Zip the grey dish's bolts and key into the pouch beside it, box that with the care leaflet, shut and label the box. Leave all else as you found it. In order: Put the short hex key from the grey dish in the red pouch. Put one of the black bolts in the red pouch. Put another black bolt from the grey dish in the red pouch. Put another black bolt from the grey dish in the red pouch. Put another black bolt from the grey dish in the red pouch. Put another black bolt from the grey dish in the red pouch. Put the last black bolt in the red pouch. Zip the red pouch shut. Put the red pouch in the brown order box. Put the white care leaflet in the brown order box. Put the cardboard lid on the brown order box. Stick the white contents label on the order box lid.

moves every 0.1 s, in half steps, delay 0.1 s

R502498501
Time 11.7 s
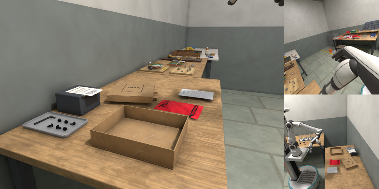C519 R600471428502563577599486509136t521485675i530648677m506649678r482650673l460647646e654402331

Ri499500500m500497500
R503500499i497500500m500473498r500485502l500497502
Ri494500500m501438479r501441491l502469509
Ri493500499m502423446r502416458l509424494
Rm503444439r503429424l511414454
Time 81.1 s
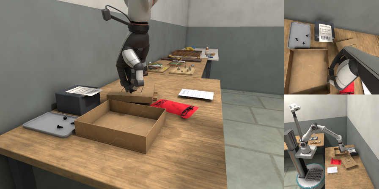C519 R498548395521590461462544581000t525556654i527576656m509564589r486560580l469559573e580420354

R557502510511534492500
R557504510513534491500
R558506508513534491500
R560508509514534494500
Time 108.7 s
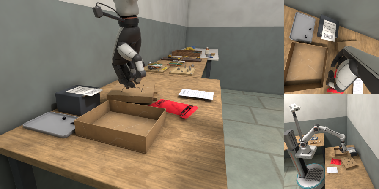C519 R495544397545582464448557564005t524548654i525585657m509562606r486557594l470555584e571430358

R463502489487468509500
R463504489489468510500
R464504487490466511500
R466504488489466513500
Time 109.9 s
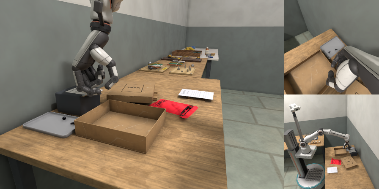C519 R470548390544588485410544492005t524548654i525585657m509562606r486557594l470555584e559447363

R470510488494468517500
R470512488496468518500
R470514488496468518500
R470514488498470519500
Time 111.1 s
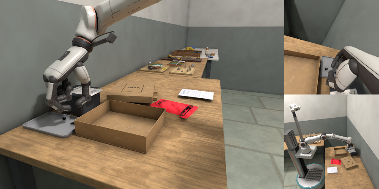C519 R446560383507600501430505429005t524548654i525585657m509562606r486557594l470555584e551469366

R492510498499490511500
hold
R502498501
R502498501
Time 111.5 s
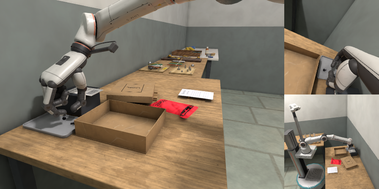C519 R443562382500600501435501424005t524548654i525585657m509562606r486557594l470555584e551471366

hold
hold
R507508495
R514524489
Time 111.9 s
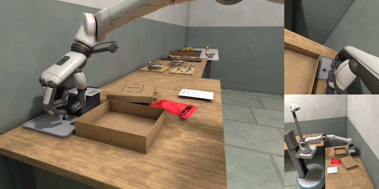C519 R443563382500600501435501424005t524548654i525585657m509562606r486557594l470555584e551470366

R514530489
R510524494
R505516498
R504516500500498500500
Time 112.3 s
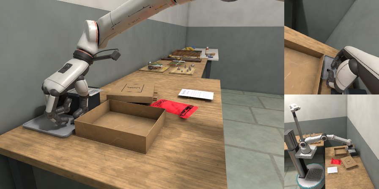C519 R445569380500600501435501424005t524548654i525585657m509562606r486557594l470555584e551470366

R504510502
R502504501
hold
hold
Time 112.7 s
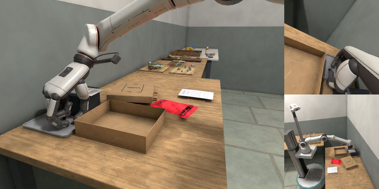C519 R445571380500600501435501424004t524548654i525585657m509562606r486557594l470555584e550471366

Rt500503501i500497500
Rt500505501i500495500
hold
R503498499t500504500i501495500
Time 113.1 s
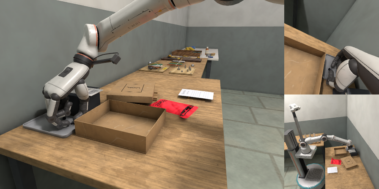C519 R445571380501600501435501424000t524552655i526582657m509562605r486557594l470555584e550471366

Rt500503500i501495500
Rt500503500i501495500
R504498502t500503500i500495500
Rt500504500
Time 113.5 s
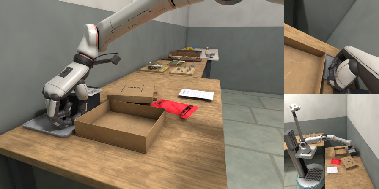C519 R445571380500600501435501424000t524555655i527577657m509562605r486557594l470555584e550471366

R502500501t500500499i500499499
Rt501503498i501497498m500500497r500500497l500501498
Rt501503497i501496497m500499495r500500496l501501496
Rt500504498r500500496
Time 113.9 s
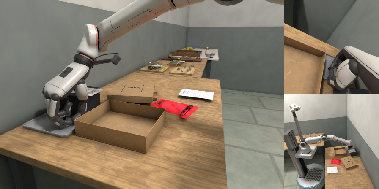C519 R445571380500600501435501424000t525555655i527576656m509562604r486557592l470556583e550472366

Rm500500495r500500496l501501496
Rm500500495r500500496l501501497
Rr500500496l501501497
R504496502m500500496r500501496l500501497
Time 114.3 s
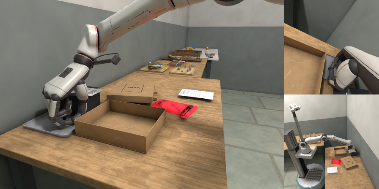C519 R445571380500600501435501424000t524555654i527576656m509561597r486557587l470557578e550472366

R504484500m500500496r499501496l500501497
R503470499
R501450498m500501496r499501497l500501497
R502434496
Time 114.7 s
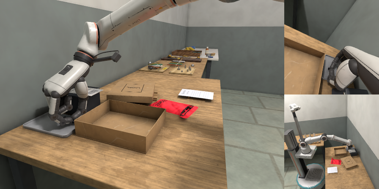C519 R446567380500600501435501424000t524556654i527576656m510561593r486558583l470558575e551468366

R503412495499504497500
R509412495499510493500t501504498m500502498r500502498l500501499
R521442501501518485500
R531472506499526479500
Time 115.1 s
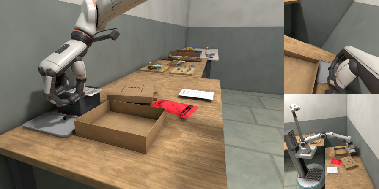C519 R446550380503600501431503427000t524556654i527576656m510563590r486559580l469559573e554457364

R533488509500530478500
R532488511500528478500
R533490509501528479500
R535494510501530479500
